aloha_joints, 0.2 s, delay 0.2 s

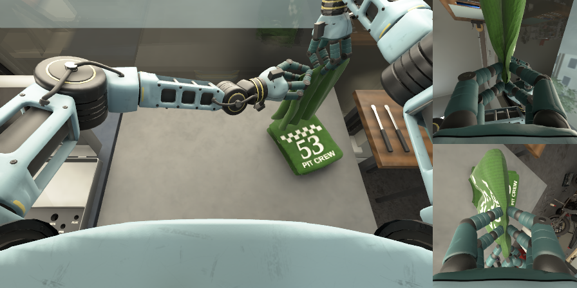R joints 82 21 -75 37 70 -115 165, 558 -304 326, -37 -20 -91, -80 -42 42, 2, tips 18 -9 127, 19 9 129, -19 9 129, -19 -7 128. L joints 75 4 -110 76 -69 -20 61, 518 -234 332, 40 -91 -10, 92 40 0, 4, tips 19 11 129, 19 -9 129, -19 -5 128, -19 6 128. Torso joints 874. Base. Head 0 64. Camera 117 -2 752, 43 0 -90, 0 -100 0
[1.311, 0.077, -1.915, 1.329, -1.210, -0.351, 1.070, 0.04, 0.019, 0.011, 0.129, 0.019, -0.009, 0.129, -0.019, -0.005, 0.128, -0.019, 0.006, 0.128, 1.428, 0.370, -1.315, 0.645, 1.218, -2.001, 2.886, 0.02, 0.018, -0.009, 0.127, 0.019, 0.009, 0.129, -0.019, 0.009, 0.129, -0.019, -0.007, 0.128, 0.874, 0.000, 0.000, 0.000, 0.001, 1.120]

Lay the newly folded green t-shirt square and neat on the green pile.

[1.330, 0.085, -1.901, 1.302, -1.239, -0.280, 1.120, 0.00, 0.019, 0.000, 0.124, 0.019, 0.007, 0.120, -0.019, 0.008, 0.121, -0.019, -0.007, 0.121, 1.424, 0.384, -1.293, 0.669, 1.220, -1.957, 2.912, 0.00, 0.018, 0.015, 0.113, 0.019, -0.028, 0.099, -0.019, -0.028, 0.099, -0.019, 0.027, 0.100, 0.874, 0.000, 0.000, 0.000, 0.000, 1.120]
